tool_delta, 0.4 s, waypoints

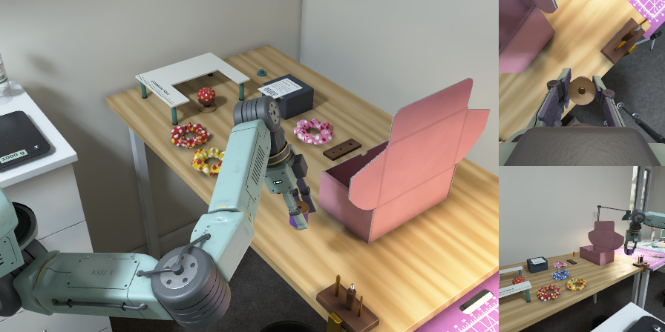R 102 798 897, 38 92 -6, -21 2 -98, 36. Base. Camera 943, -1 60 80, 100 1 0

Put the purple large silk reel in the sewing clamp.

R603565556485502536494
